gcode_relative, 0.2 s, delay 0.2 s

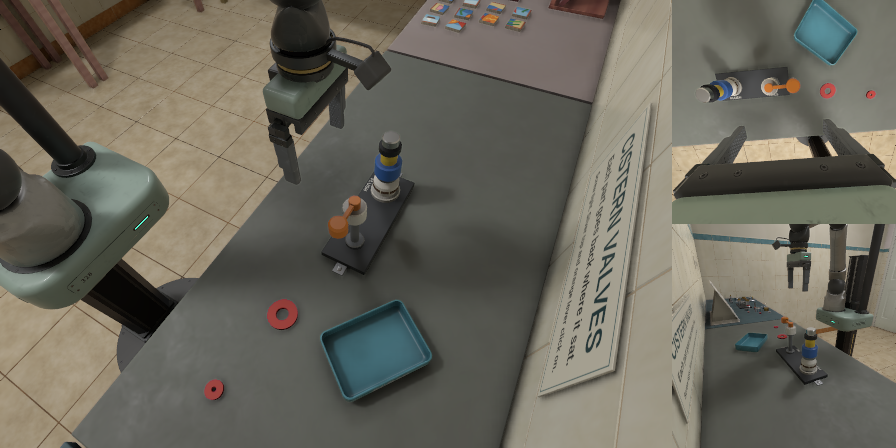R 494 267 290, 0 0 -100, 0 -100 0, 110. Camera 712 -33 646, -30 46 -83, 87 49 -4

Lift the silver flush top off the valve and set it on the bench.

G91 G1 X3.4 Y12.6 Z-6.0 A0.0 B0.0 C-2.0 S75.0
